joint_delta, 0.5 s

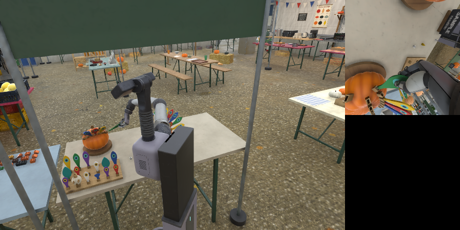R joints 129 63 32 66 -26 -72 162, 554 -368 202, 78 40 -48, -63 42 -66, 0, tips 13 32 104, 20 43 105, 6 44 105, -8 36 47. Torso joints 765. Base. Camera -431 710 936, 39 -81 -43, -91 -41 -5

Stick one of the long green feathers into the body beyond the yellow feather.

R456484534480504507499500t505532482i495484491m498485490r500500500 B500500500
